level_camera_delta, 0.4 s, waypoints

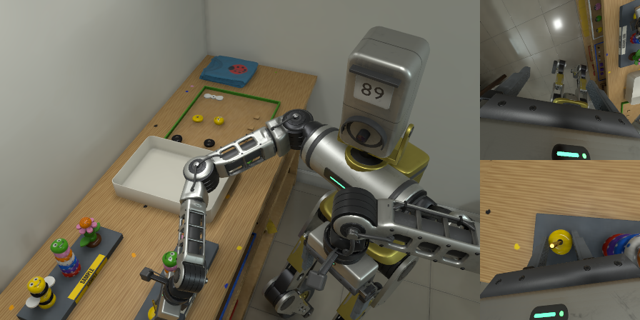R -216 1022 497, -50 87 2, 4 0 100, 44. L 168 669 375, 0 100 0, -61 0 80, 110. Base. Camera 1069, 0 69 73, 100 -1 0

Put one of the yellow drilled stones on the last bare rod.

R499503500500500500492 L500500500 B500500500
